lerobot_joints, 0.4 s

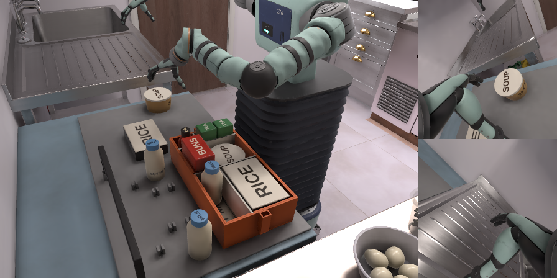R joints 87 112 -85 113 100 -54 47, 461 -460 249, 0 1 -100, 100 -9 0, 81, tips 13 -22 96, 18 101 97, 3 101 98. L joints 75 32 -65 103 73 -74 58, 477 -62 144, 3 -3 -100, -66 75 -4, 81, tips 13 25 94, 18 -104 94, 3 -104 96. Torso joints 250. Base. Camera 780 924 649, -34 -73 -59, -91 42 0
{"right_j1.pos": 86.7, "right_j2.pos": 111.7, "right_j3.pos": -85.2, "right_j4.pos": 112.6, "right_j5.pos": 100.4, "right_j6.pos": -53.9, "right_j7.pos": 46.7, "right_grip.pos": 100, "right_thumb_x.pos": 12.6, "right_thumb_y.pos": -22.5, "right_thumb_z.pos": 95.9, "right_index_x.pos": 17.6, "right_index_y.pos": 100.9, "right_index_z.pos": 97.1, "right_middle_x.pos": 3.4, "right_middle_y.pos": 101.4, "right_middle_z.pos": 98.1, "left_j1.pos": 74.9, "left_j2.pos": 32.1, "left_j3.pos": -64.6, "left_j4.pos": 102.8, "left_j5.pos": 72.5, "left_j6.pos": -74.1, "left_j7.pos": 58.5, "left_grip.pos": 100, "left_thumb_x.pos": 12.7, "left_thumb_y.pos": 25.3, "left_thumb_z.pos": 94.3, "left_index_x.pos": 18.2, "left_index_y.pos": -103.7, "left_index_z.pos": 94.5, "left_middle_x.pos": 3.3, "left_middle_y.pos": -104.4, "left_middle_z.pos": 96.0, "t1.pos": 250.5, "forward.pos": 0.0, "left.pos": 0.0, "turn_left.pos": 0.0}

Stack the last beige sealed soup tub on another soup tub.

{"right_j1.pos": 86.8, "right_j2.pos": 111.8, "right_j3.pos": -85.2, "right_j4.pos": 112.7, "right_j5.pos": 100.3, "right_j6.pos": -54.0, "right_j7.pos": 46.9, "right_grip.pos": 100, "right_thumb_x.pos": 12.3, "right_thumb_y.pos": -21.8, "right_thumb_z.pos": 96.5, "right_index_x.pos": 17.6, "right_index_y.pos": 100.8, "right_index_z.pos": 96.3, "right_middle_x.pos": 3.4, "right_middle_y.pos": 101.5, "right_middle_z.pos": 97.9, "left_j1.pos": 75.1, "left_j2.pos": 16.7, "left_j3.pos": -67.3, "left_j4.pos": 85.3, "left_j5.pos": 64.7, "left_j6.pos": -67.8, "left_j7.pos": 54.5, "left_grip.pos": 100, "left_thumb_x.pos": 12.8, "left_thumb_y.pos": 25.4, "left_thumb_z.pos": 94.2, "left_index_x.pos": 18.2, "left_index_y.pos": -103.6, "left_index_z.pos": 94.5, "left_middle_x.pos": 3.3, "left_middle_y.pos": -104.5, "left_middle_z.pos": 96.0, "t1.pos": 250.5, "forward.pos": 0.0, "left.pos": -0.2, "turn_left.pos": 0.0}
